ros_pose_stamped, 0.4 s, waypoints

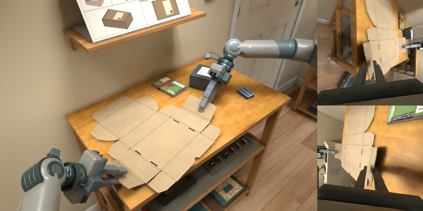R 617 -233 50, 0 70 -72, -1 -72 -70, 24. L 620 223 50, -1 -69 -72, 0 -72 69, 24. Base. Camera 224 455 668, 54 -57 -62, -74 -67 -3
right_pose: {position: {x: 0.6173, y: -0.2334, z: 0.0496}, orientation: {x: -0.927, y: 0.003, z: 0.000, w: 0.376}}
right_gripper: {position: 0.0244}
left_pose: {position: {x: 0.6195, y: 0.2229, z: 0.0500}, orientation: {x: 0.927, y: -0.002, z: -0.002, w: 0.375}}
left_gripper: {position: 0.0240}
base: {forward: 0.0000, left: 0.0000, turn_left: 0.000}

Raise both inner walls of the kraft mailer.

right_pose: {position: {x: 0.6173, y: -0.2307, z: 0.0561}, orientation: {x: -0.940, y: 0.003, z: 0.000, w: 0.341}}
right_gripper: {position: 0.0005}
left_pose: {position: {x: 0.6198, y: 0.2205, z: 0.0569}, orientation: {x: 0.940, y: -0.003, z: -0.001, w: 0.340}}
left_gripper: {position: 0.0001}
base: {forward: 0.0001, left: 0.0002, turn_left: 0.000}
